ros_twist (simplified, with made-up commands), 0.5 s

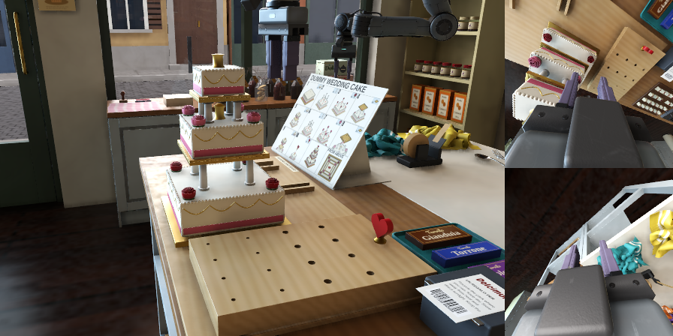R 249 -298 987, -1 1 -100, -100 -9 1, 40. L 257 656 1092, -1 0 -100, -80 60 1, 39. Base. Camera 40 1490 1182, 30 -90 -32, -95 -32 0

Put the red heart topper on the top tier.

right_twist: {linear: {x: 0.000, y: 0.000, z: 0.000}, angular: {x: 0.00, y: 0.00, z: 0.00}}
right_gripper: {position: 0.040}
left_twist: {linear: {x: -0.133, y: 0.021, z: -0.080}, angular: {x: 0.00, y: 0.00, z: 0.72}}
left_gripper: {position: 0.039}
cmd_vel: {linear: {x: 0.000, y: 0.000}, angular: {z: 0.000}}
